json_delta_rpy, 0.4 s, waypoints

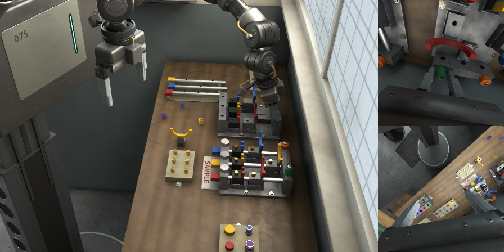R 312 43 406, 0 0 -100, 0 100 0, 110. L 507 542 88, 33 17 -93, -47 88 0, 33. Base. Camera 875 -576 964, -42 65 -63, 84 54 0

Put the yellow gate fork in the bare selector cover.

{"right": {"position": {"x": -0.6, "y": -0.4, "z": -0.5}}, "left": {"position": {"x": -1.9, "y": -2.3, "z": 20.7}, "rotation": {"roll": 0.0, "pitch": 0.5, "yaw": -0.5}}}
